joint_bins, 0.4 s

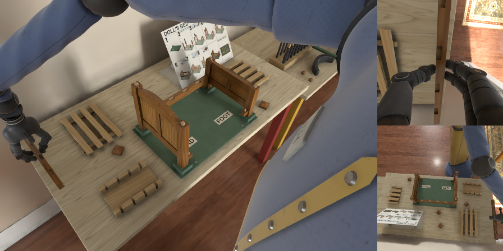R joints 81 11 -124 54 -53 12 71, 947 -104 859, 3 4 -100, 36 93 4, 14, tips 0 -19 176, 15 17 178, -15 17 178. Torso joints 945. Base. Camera 206 165 1694, 26 -59 -77, -91 -42 2

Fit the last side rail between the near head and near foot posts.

155 141 133 163 113 129 133 0 128 128 128 128 128 128 128 128 128 127 128 128 128
